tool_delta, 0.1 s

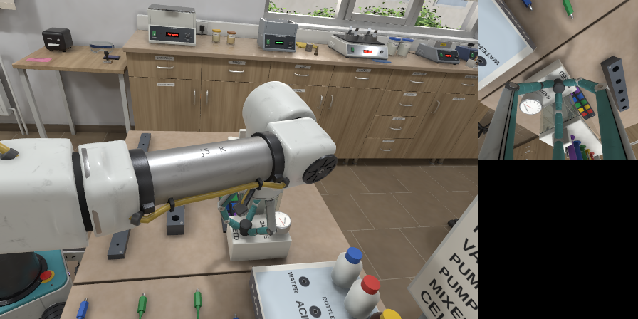R 59 442 415, -3 97 22, -59 -20 79, 22, tips 0 -16 198, 16 9 199, -15 10 199. Base. Camera 526, 6 55 83, 100 -10 0

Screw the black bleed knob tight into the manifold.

R500501501499501563485t500508498i488495496m512490495 B500500500
